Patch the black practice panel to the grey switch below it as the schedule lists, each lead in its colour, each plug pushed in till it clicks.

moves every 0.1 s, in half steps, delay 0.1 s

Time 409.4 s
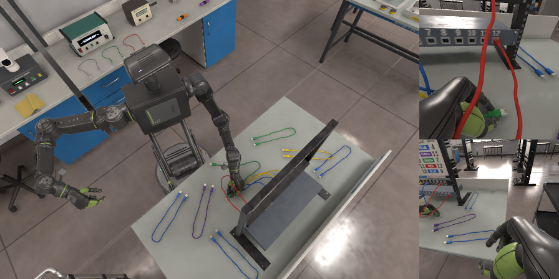C560 R360759328552577537559500419014t515526624i515567625m506544574r490540566l478539560e296727399 L512828346456576453427500568002t516466625i516443626m507455563r490458556l478458551e499804460

L500486502t501484495i503516494r500499499
L502474502
L502476500t501485495i503515495
hold
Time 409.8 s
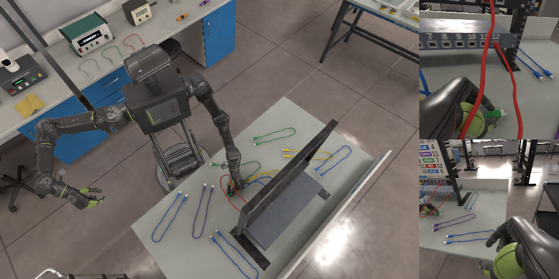C560 R360759328552577537559500419014t515526624i515567625m506544574r490540566l478539560e296727399 L512825346456577453427500568002t515466625i516443626m507455563r490457556l478458551e500804459

hold
Lt501486496i501514495
L502496502t501488496i501513495
L502490502t501488497i501512496
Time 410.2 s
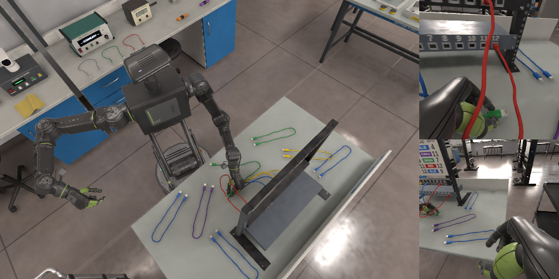C560 R360759328552577537559500419014t515526624i515567625m506544574r490540566l478539560e296727399 L511825346456577453427500568002t515466625i516442626m507455563r490457556l478458551e500804459

L504480503500498500500t501489497
L504462501500492500500t501488496
L506446501500486500500
L508438503500476500500t501489497i502511497
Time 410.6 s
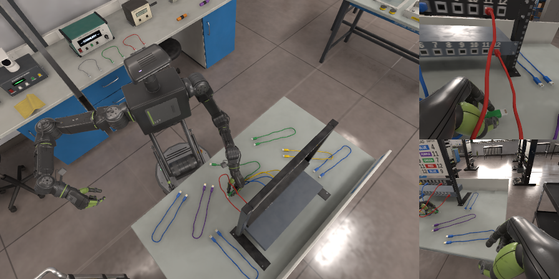C560 R360759328552577537559500419014t515526624i515567625m506544574r490540566l478539560e296727399 L512817346459577451423500564002t515466625i516442626m507455563r490457556l478458551e499804457

L510434503500468500500i502511496e476506472
L513430506500464500500t501487496i502513495e494500473
L515430508500462500500t501488497i501512496e503494470
L517430509500462500500e513490466
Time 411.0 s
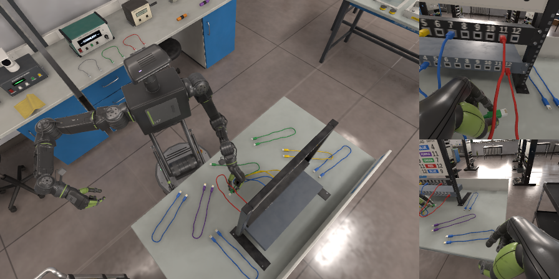C560 R360759328552577537559500419014t515526624i515567625m506544574r490540566l478539560e296727399 L515803346473577442409500542003t515467625i516443626m507455563r490457556l478458551e496804452

L517430509500464502500t501486496i502514496e516486458
L517434511500464502500i502513495e523482455
L515438510500464500500t501489497i502512496e519480452
L515444508500464500500t501491498i501510497m500500501r500500501e520478450
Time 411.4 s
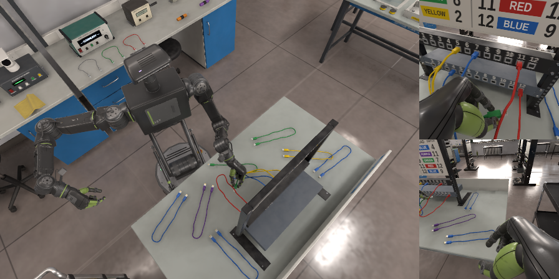C560 R360759328552577537559500419014t515526624i515567625m506544574r490540566l478539560e296727399 L519789348489577436401500516002t514466625i516443626m507455563r490457556l478458551e500801443

L517452509500464500500t501492498i501508498m500500502r500500502l501501501e520474450
L517466509502462500500m500500503r500501503l501501502e507480455
L517480509502462500500t501493498i501507498m500501504r500501503l501502503e492486460
L515496508500464500500i501506498m500501504r500501503e484494469
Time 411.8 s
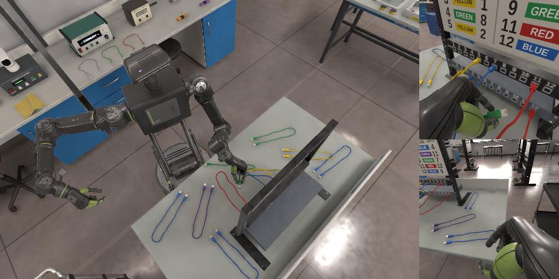C560 R360759328552577537559500419014t515526624i515567625m506544574r490540566l478539560e296727399 L523781350507577436401500488003t514467625i516442627m507456566r490458559l479459553e502797434

L515512510500464500500t501494498m500501504r500501503l500501503
L517528511500464500500t501494499
L517538509500464500500t501495499i501506499m500500503r500500502l500500502
L517546509500462500500t501491498i501509498m500500501
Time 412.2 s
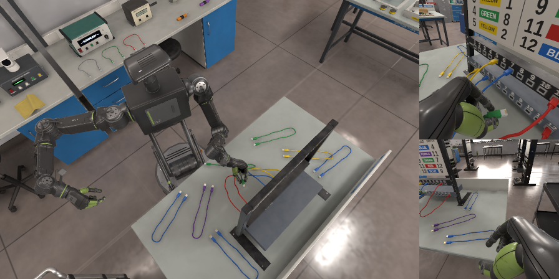C560 R360759328552577537559500419014t515526624i515567625m506544574r490540566l478539560e296727399 L527787351524577441408500462003t514467625i516442626m507457570r490459562l478460556e497797431

L517548509500462500500m500500499r500500499l501500500
L517546507500466500500t501492498i501507497r500500499
L520544503500468500500t501493499i501506498m500500499e486496484
L526538490500476500500t501494498m500500501r500500501
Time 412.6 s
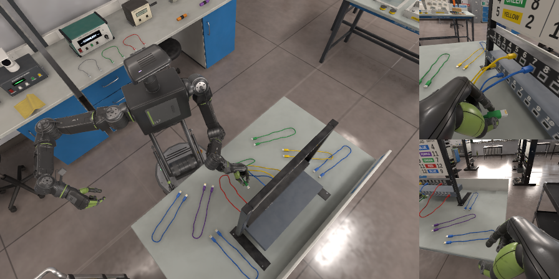C560 R360759328552577537559500419014t515526624i515567625m506544574r490540566l478539560e296727399 L532797352539577449421500439002t514467625i516442626m507457569r490459562l479460556e492798428

L532532477500484500500t501494499i501505499l500500501
L538524465t501495499m500500502
L541520460r500500501
L541518458r500500501l500500501
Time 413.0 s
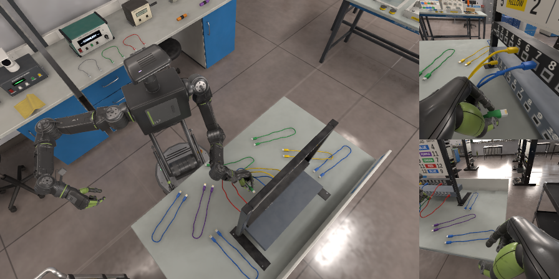C560 R360759328552577537559500419014t515526624i515567625m506544574r490540566l478539560e296727400 L540804345543577452426500433003t514467625i516442627m507457571r490459563l479460557e493794422

L538516461m500500501r500500502
L529510472
L519504485l501500501
L509500493m500500501
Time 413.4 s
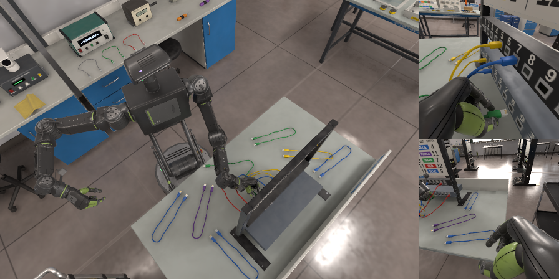C560 R360759328552577537559500419014t515526624i515567625m506544574r490540566l478539560e296727400 L546807338543577452426500433003t514467625i516442627m507457572r490459564l479460558e494790417

hold
hold
hold
hold
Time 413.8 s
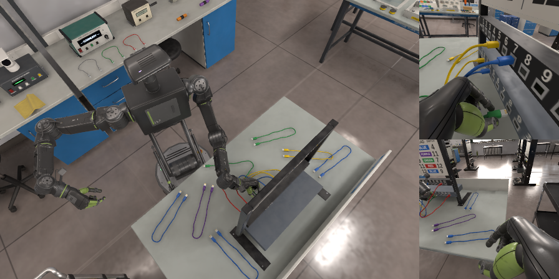C560 R360759328552577537559500419014t515526624i515567625m506544574r490540566l478539560e296727400 L546807338543577452425500433003t514467625i516442627m507457573r490459565l479460558e494790417

hold
L499498504
hold
hold
L502498502
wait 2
L506496503506494499500
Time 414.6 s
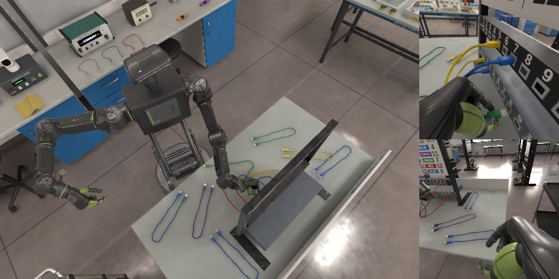C560 R360759328552577537559500419014t515526624i515567625m506544574r490540566l478539560e296727400 L546807338543577452425500433003t514467625i516442627m507457573r490459565l479460558e494790417

L510494501510490498500
L508494499509492497500
L506498499504496499500
hold
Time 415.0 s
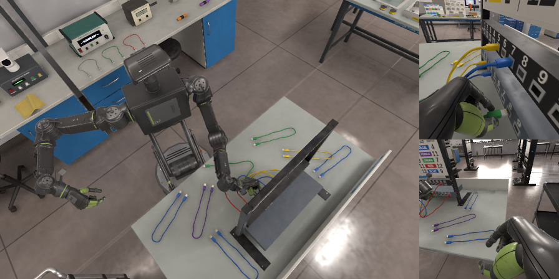C560 R360759328552577537559500419014t515526624i515567625m506544574r490540566l478539560e296727400 L547806338546579459429505430003t514467625i516442627m507457573r490459565l479460558e495787413

hold
hold
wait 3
L502498498
L505498497
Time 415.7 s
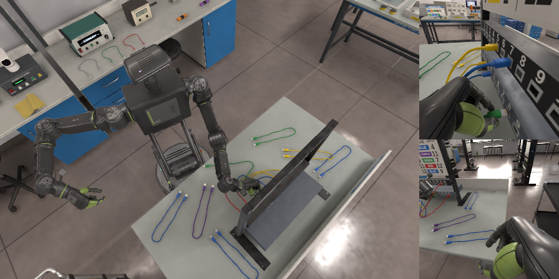C560 R360759328552577537559500419014t515526624i515567625m506544574r490540566l478539560e296727400 L548806338546579459429505430003t514467625i516442627m507457573r490459565l479460558e495787413

L505498497
L505498497
L504498499
L504498501
